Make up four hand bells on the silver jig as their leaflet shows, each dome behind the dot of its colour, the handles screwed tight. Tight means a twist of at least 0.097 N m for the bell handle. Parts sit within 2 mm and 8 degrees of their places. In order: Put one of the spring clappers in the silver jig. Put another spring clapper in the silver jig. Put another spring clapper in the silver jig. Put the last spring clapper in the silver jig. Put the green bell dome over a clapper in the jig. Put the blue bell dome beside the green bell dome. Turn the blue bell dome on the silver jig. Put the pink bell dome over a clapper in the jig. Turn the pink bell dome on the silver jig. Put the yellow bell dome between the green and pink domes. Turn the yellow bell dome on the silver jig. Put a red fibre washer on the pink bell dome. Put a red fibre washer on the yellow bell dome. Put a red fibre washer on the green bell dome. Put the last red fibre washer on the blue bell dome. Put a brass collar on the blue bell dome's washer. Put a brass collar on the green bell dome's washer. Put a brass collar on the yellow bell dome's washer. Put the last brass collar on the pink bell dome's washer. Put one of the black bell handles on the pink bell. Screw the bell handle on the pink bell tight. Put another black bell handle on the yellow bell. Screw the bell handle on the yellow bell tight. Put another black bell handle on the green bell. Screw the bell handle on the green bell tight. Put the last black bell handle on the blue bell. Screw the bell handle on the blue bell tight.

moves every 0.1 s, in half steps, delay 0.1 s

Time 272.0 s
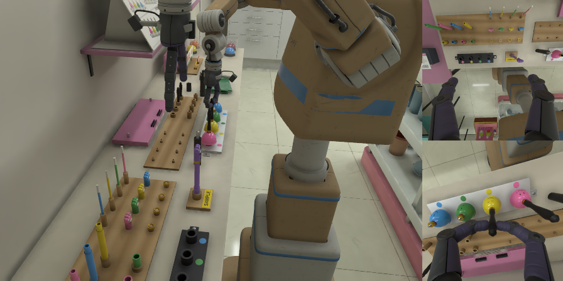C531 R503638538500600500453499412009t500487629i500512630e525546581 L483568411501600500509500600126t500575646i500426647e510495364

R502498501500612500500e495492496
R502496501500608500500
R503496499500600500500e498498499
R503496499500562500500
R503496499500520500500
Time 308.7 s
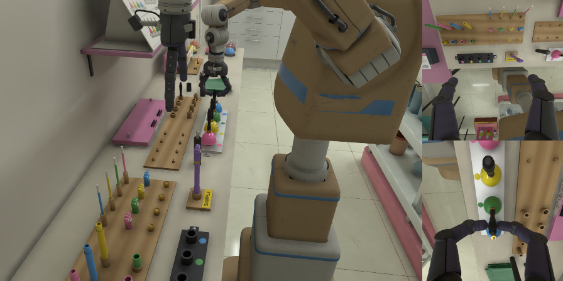C531 R505638560500600500400500510016t500483630i500516630e540547593 L484568411501600500509500600126t500575646i500426647e510495364

R503496499500392500500
R501498498500390500500e495494498
R501498498500390500500
R503496499500390500500
R503496499500390500500
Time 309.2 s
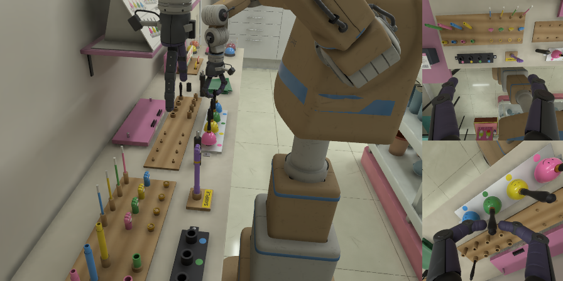C531 R505638560500600500441500419018t500482630i500517630e540546593 L484568411501600500509500600126t500575646i500426647e510495364

R501496498500390500500e493490497
R501496498500392500500
R503498497500390500500
R503498497500392500500
R501496498499392502500e495488498
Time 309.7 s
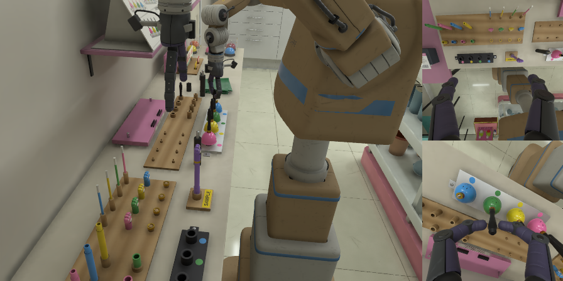C531 R505638560501600499541499409018t500482630i500517630e540544592 L484568411501600500509500600126t500575646i500426647e510495364

R501496498499392502500
R503496499502390501500
R503498499502390501500
R501498498500390500500
R502496496500390500500
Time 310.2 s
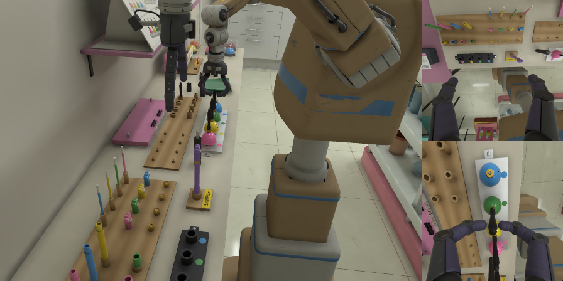C531 R505638560501600500599499490018t500482630i500517630e539542592 L484568411501600500509500600126t500575646i500426647e510495364

R503496497500392500500e489490495
R503496499500392500500
R503496499500390500500
R501496498499392502500
R501498498499392502500
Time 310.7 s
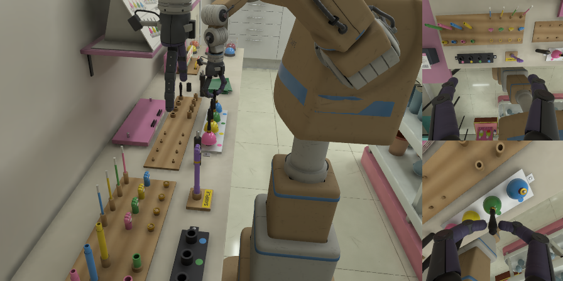C531 R505638560501600500567499574018t500482630i500517630e537540591 L484568411501600500509500600126t500575646i500426647e510495364

R503498499500388500500e492492494
R503496497500390500500
R503496497500398500500t500506500i500495500
R503498499500438500500
R502498501500480500500i500495500
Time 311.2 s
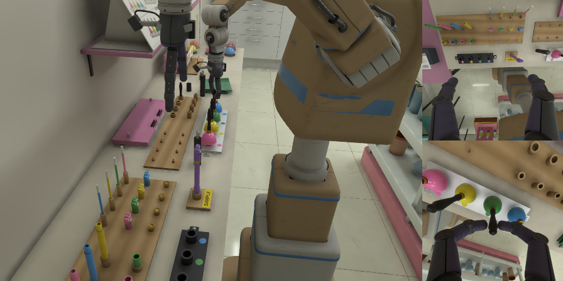C531 R505638560501600500467500594013t500485630i500515631e537539591 L483568411501600500509500600126t500575646i500426647e510495364

Rt500500499i500498499
R503500499500508500500t500503498i500493496
R501500498502546501500t500506496i500488493
R501498498502588501500t500508496i500487493e496502498
R503498497499608502500t500508496i500487493
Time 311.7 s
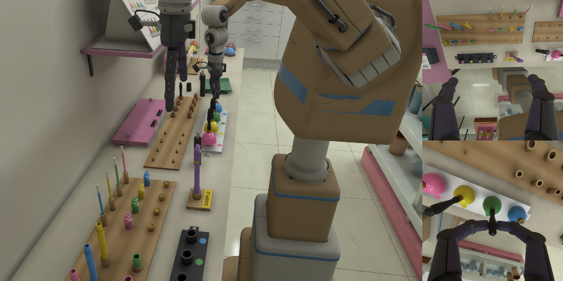C531 R505638560500600501486499599009t500487629i500512630e537539591 L484568411501600500509500600126t500575646i500426647e510495364

R503498497499610502500
R503496499500608500500t500508496
R503496499500612500500e495504498
R502498496500612500500
R502498496500610500500
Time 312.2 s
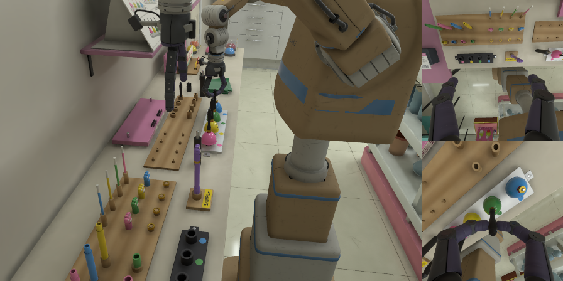C531 R505638560500600500579500562008t500487629i500512630e538541592 L484568411501600500509500600126t500575646i500426647e510495364

R503496499500610500500
R503496499500608500500
R503496499500610500500e498502499
R502498496500610500500
R502498496500612500500
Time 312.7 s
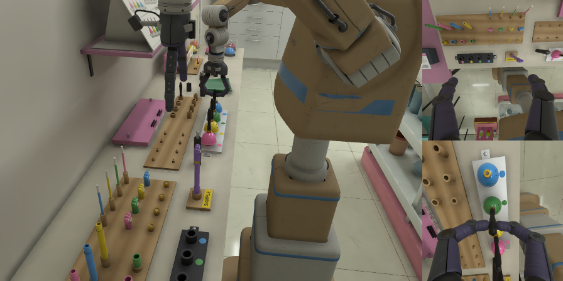C531 R505638560500600499593500463008t500487629i500512630e539543592 L484568411501600500509500600126t500575646i500426647e510495364

R501496498500610500500
R503496499500610500500
R503498499500610500500
R501496498500608500500e496498498
R501496498500608500500
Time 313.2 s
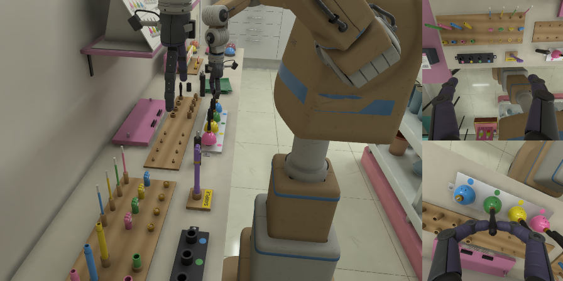C531 R505638560500600499524500403008t500487629i500512630e540545593 L484568411501600500509500600126t500575646i500426647e510495364

R502498496500610500500
R503498499500610500500
R503496499500610500500
R501496498500608500500
R503496499500608500500e498500499
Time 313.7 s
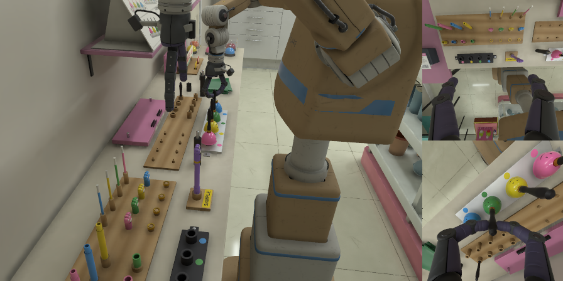C531 R505638560500600500421500439008t500487629i500512630e540546593 L484568411501600500509500600126t500575646i500426647e510495364

R503496499500610500500
R501496498500610500500
R501496498499602502500
R503496497499564502500
R503498497500522500500
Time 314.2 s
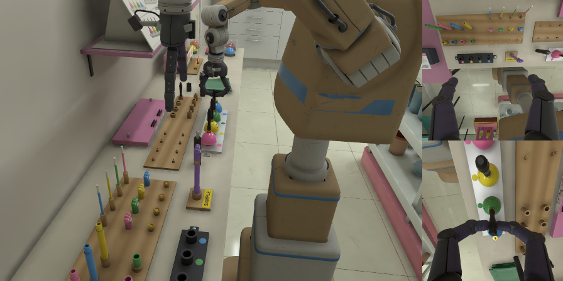C531 R505638560499600500405499531008t500487629i500512630e540548593 L484568411501600500509500600126t500575646i500426647e510495364

hold
hold
R503494499t500506497i500490495
Rt500502499i500496499
Rt500499500i500501500
R503496497500492500500t500497500i500503500
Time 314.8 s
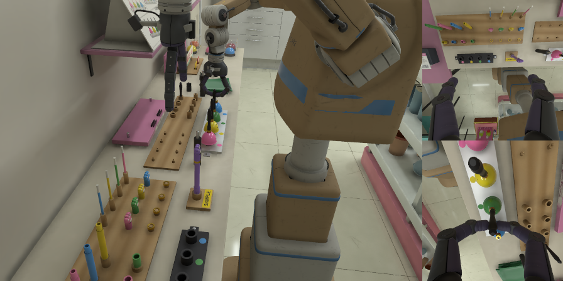C531 R505638560500600500406500535009t500487629i500513630e541548593 L484568411501600500509500600126t500575646i500426647e510495364

R503496497500456500500t500496499i500503499
R501496498500416500500e493492497
R501496498500400500500t500499500i500502500
R501496498500394500500t500499501
R503498499500396500500
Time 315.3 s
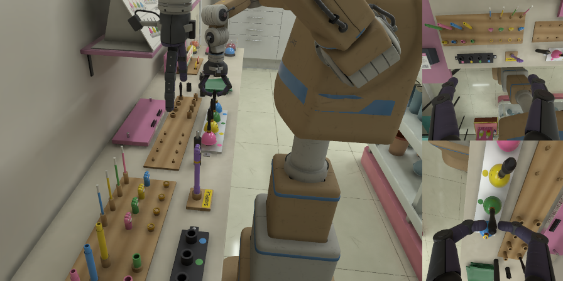C531 R505638560500600500400500492017t500483629i500516630e540546593 L484568411501600500509500600126t500575646i500426647e510495364

R503498499502396501500e495494498
R503496499502394501500
R501496498500396500500
R501498498500394500500
R503498499500396500500e493488497
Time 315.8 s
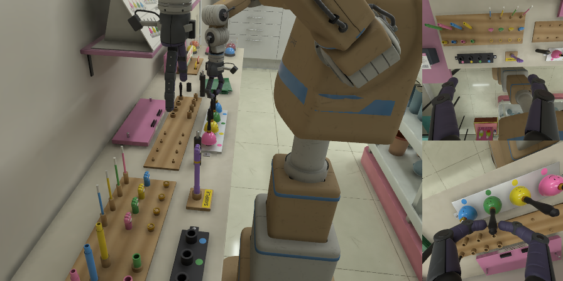C531 R505638560500600500462500407018t500482630i500517630e540545593 L484568411501600500509500600126t500575646i500426647e510495364

R503496497500396500500
R503496497500394500500
R503498497500396500500
R501496498502396501500
R501496498502394501500
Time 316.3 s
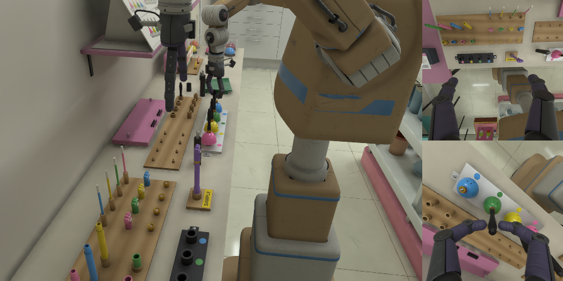C531 R505638560500600499557499418018t500482630i500517630e539544592 L484568411501600500509500600126t500575646i500426647e510495364

R501496498500396500500
R501496498500396500500e495488498
R503498499500396500500
R503498497500396500500
R503496497500396500500
